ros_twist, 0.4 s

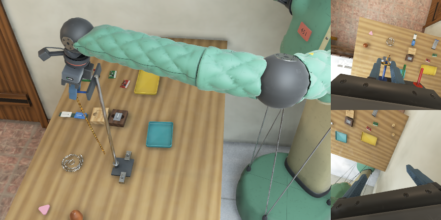R 408 -684 1508, 0 0 -100, 0 -100 0, 110. L 966 -107 1312, 21 -15 -97, -57 -82 0, 26. Camera 1059 727 2062, -28 -62 -73, -89 45 -3

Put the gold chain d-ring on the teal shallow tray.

right_twist: {linear: {x: 0.000, y: 0.000, z: 0.000}, angular: {x: 0.00, y: 0.00, z: 0.00}}
right_gripper: {position: 0.110}
left_twist: {linear: {x: 0.028, y: -0.075, z: 0.003}, angular: {x: 0.01, y: 0.04, z: 0.00}}
left_gripper: {position: 0.025}
